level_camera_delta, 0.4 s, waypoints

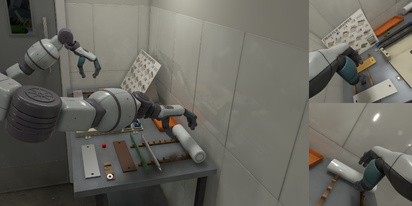R 147 574 1064, 43 89 13, 85 -45 27, 72, tips 21 12 153, 34 104 154, 9 104 154. L -363 506 1575, 0 100 0, -95 0 -30, 41, tips 21 -28 153, 33 -89 154, 9 -89 154. Base. Camera 1476, 2 39 92, 100 -5 0

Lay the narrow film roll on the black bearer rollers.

R530559510502501493496t501502500i500498500m500498500 L500500500500500500499t500500500i500501500 B500500500
